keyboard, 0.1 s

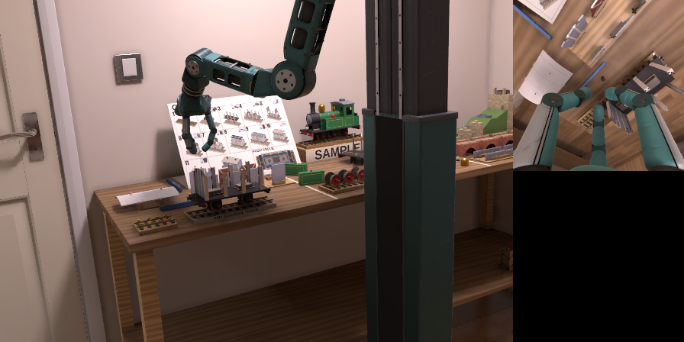R -186 268 1435, 2 100 1, 61 0 -79, 24, tips 0 -21 153, 18 10 153, -18 10 153. Base. Camera 436, -2 24 97, 100 7 0

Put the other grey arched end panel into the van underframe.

> a2 f13 w25 e3
